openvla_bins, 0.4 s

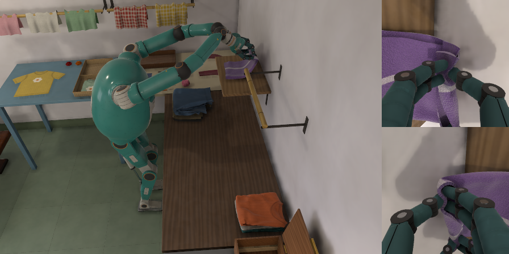R 347 -404 1786, 81 39 43, -58 64 50, 0, tips 0 -8 145, 12 4 147, -12 4 147. L 339 -462 1892, 81 40 42, 58 -64 -51, 1, tips 0 12 145, 12 -4 146, -12 -8 144. Base. Camera 2170, -5 -74 -67

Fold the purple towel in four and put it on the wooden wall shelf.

124 129 129 128 125 131 0 128 128 128 128 128 128 128 128 128 125 129 129 128 126 131 1 128 128 128 128 128 128 128 128 128 128 128 128
